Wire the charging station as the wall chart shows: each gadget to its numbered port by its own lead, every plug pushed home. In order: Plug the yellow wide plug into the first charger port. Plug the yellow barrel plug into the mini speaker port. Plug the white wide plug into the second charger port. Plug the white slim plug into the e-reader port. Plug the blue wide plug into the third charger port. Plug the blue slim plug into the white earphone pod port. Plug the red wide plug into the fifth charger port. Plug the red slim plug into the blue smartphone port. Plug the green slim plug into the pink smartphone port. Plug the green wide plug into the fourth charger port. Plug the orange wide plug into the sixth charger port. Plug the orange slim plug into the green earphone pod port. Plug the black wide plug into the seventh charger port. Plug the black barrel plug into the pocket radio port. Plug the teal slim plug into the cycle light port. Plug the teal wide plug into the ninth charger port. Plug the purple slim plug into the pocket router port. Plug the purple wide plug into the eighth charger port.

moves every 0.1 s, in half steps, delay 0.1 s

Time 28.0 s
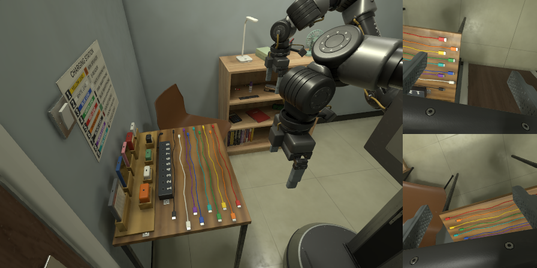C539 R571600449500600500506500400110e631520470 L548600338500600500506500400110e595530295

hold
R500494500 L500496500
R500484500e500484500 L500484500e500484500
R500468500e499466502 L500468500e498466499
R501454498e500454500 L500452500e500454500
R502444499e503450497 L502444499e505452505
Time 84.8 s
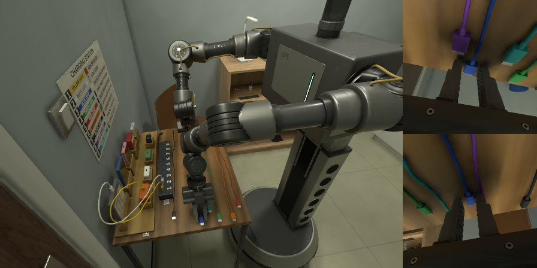C539 R474678471491587549401499484018e475572474 L493679344508586450599500515022e513574349

R499504498
R499506496
R501508496
R501510496
R501508496499500498482 L500504500500500500478
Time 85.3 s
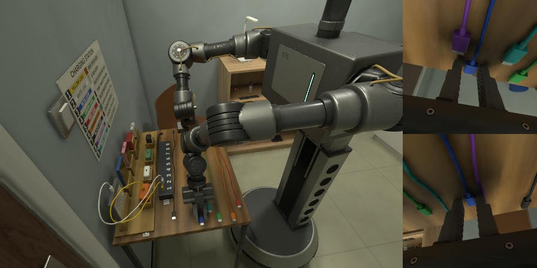C539 R474679471491586550401499484018e475572473 L493679344508586450599500515022e513574349

R501508496
hold
L500504500
hold
hold
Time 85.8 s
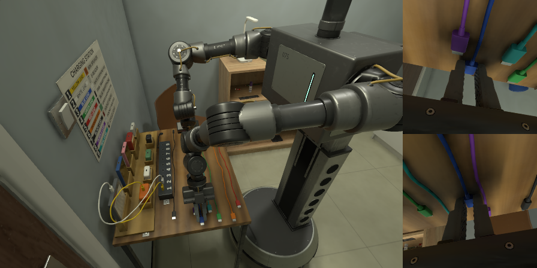C539 R474679470492586550401499484011e475573473 L493679345508586450599500515015e513574349

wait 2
R501484498 L498480499
R501458498 L498452499
R498424499e497432512 L499418498502498501500
R497402497498502501500 L497398497503496503500
R487394486492508508500 L483388495509490511500
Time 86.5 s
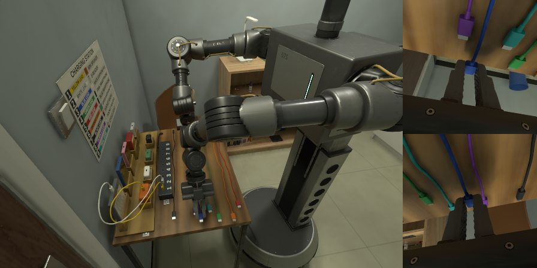C539 R474674470492587549401500484011e474566475 L492673345507587451599500515015e512566346

R474398474482518514500e510406538 L467392491515482521500
R455414460472526519500e513418541 L448406486522472531500
R444426449464532525500e516434548 L434420484527466537500
R435434442460536531500 L426424482532462542500
R435438442458536530500 L424426481531462544500
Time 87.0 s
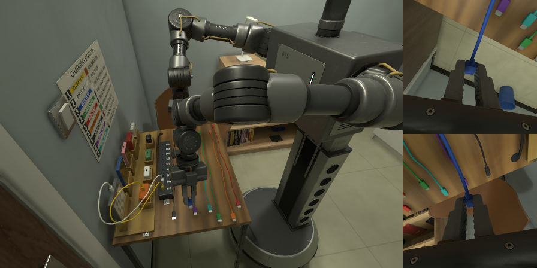C539 R465647462486593534401485503011e477543485 L482644342496594465592517535015e517544330

R435438442458536532500 L424424481531462544500
R435438442458536532500 L426426482532464542500
R434440444458536530500 L428428482531464544500
R437444441458534530500 L432432483531462544500
R443458436460534531500 L441442488531462544500
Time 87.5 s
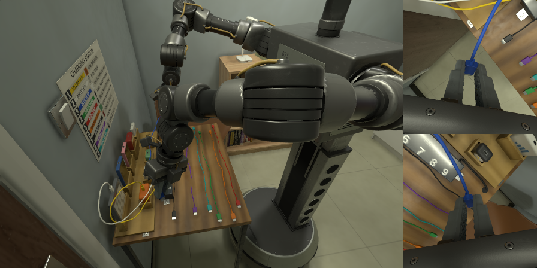C539 R448631447467594506416468543011e480537496 L463625337467594486564533570015e527536309

R451476430460536531500 L450456494531464544500
R460498420458536532500e486524467 L462472504531464544500
R468518412458536532500 L470486512531462544500
R480540407460534531500 L481498517530464542500e506532479
R488554407463532527500 L489504518529468539500
